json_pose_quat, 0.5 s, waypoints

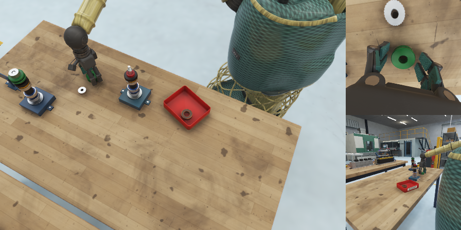R 847 -178 22, 0 0 -100, 29 -96 0, 74. Camera 805 639 966, -20 -44 -87, -92 40 1
{"arm": {"position": [0.847, -0.178, 0.022], "rotation": [0.001, 0.990, 0.144, 0.001], "gripper": 0.074}}

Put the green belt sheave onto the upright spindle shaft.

{"arm": {"gripper": 0.036}}
